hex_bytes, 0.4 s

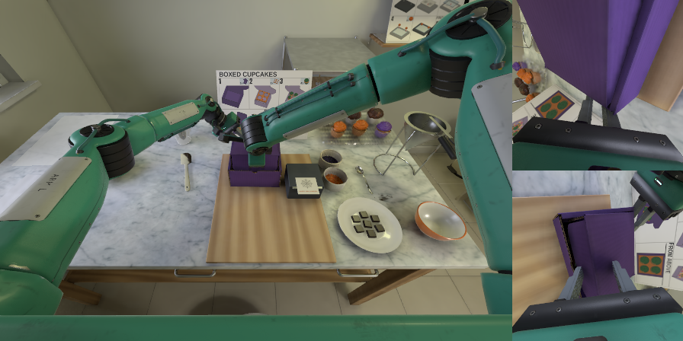R 0 484 500, -1 85 52, -2 -52 85, 52. L -54 549 661, 65 76 2, -76 65 -1, 16. Base. Head 0 48. Camera 633, 0 74 67, 100 0 0

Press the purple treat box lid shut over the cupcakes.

82C7F18088A87F3821782800800800800800800D9F800800800800800
